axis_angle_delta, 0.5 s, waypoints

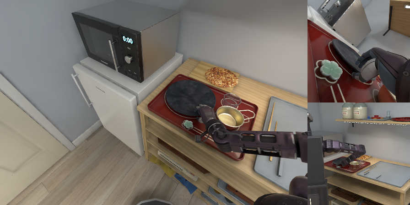R 481 -291 848, 59 -2 -81, 81 -3 59, 23, tips 13 20 104, 17 57 105, 4 55 105, -10 55 102, -23 57 92. Base. Head -10 48. Camera 128 -17 1380, 65 -11 -75, -17 -98 0

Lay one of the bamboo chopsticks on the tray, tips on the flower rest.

position: -3.6 0.1 7.6; gripper: 2.0; thumb: 0.0 0.2 0.0; index: 0.0 -0.1 0.0; middle: 0.0 0.0 0.0; ring: 0.0 0.0 0.0; little: -0.1 0.0 0.0
base: 0.0 0.0 0.0
